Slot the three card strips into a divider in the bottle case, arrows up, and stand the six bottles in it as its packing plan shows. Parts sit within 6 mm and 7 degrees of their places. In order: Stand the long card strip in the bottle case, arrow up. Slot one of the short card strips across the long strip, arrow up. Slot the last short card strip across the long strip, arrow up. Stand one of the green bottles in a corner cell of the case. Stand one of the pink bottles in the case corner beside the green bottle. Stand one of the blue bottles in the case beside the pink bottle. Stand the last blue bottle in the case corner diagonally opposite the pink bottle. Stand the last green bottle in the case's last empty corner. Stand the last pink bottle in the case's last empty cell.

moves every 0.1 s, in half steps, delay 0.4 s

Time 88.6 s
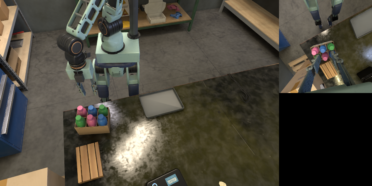C554 R440666377501600501600499506043e480550439

hold
hold
hold
hold
hold
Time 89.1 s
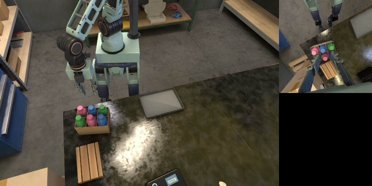C554 R440666377501600502600499506043e480550438

hold
hold
hold
hold
hold
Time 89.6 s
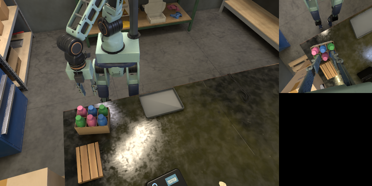C554 R440666377501600502600499506043e480550438

done
